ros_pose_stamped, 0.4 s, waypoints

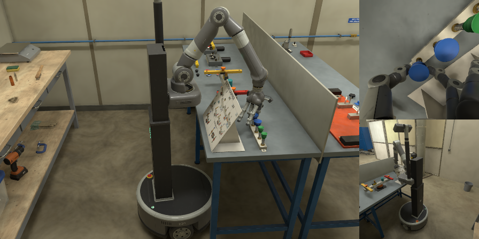R 481 -163 92, 0 0 -100, -79 -61 0, 37, tips 0 -32 176, 30 123 159, 0 29 178, -30 123 159. Base. Camera -217 -1758 1078, 12 85 -51, 99 -15 -1
pose: {position: {x: 0.4811, y: -0.1634, z: 0.0920}, orientation: {x: 0.898, y: -0.440, z: 0.001, w: 0.000}}
gripper: {position: 0.0369}
thumb: {thumb_x: 0.0000, thumb_y: -0.0315, thumb_z: 0.1755}
index: {index_x: 0.0303, index_y: 0.1228, index_z: 0.1587}
middle: {middle_x: 0.0000, middle_y: 0.0286, middle_z: 0.1775}
ring: {ring_x: -0.0303, ring_y: 0.1225, ring_z: 0.1589}
base: {forward: 0.0000, left: 0.0000, turn_left: 0.000}

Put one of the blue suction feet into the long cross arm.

pose: {position: {x: 0.4811, y: -0.1633, z: 0.0939}, orientation: {x: 0.898, y: -0.440, z: 0.001, w: 0.000}}
gripper: {position: 0.0199}
thumb: {thumb_x: 0.0000, thumb_y: -0.0079, thumb_z: 0.1672}
index: {index_x: 0.0303, index_y: 0.1098, index_z: 0.1686}
middle: {middle_x: 0.0000, middle_y: -0.0070, middle_z: 0.1631}
ring: {ring_x: -0.0303, ring_y: 0.1095, ring_z: 0.1689}
base: {forward: 0.0001, left: 0.0000, turn_left: 0.000}
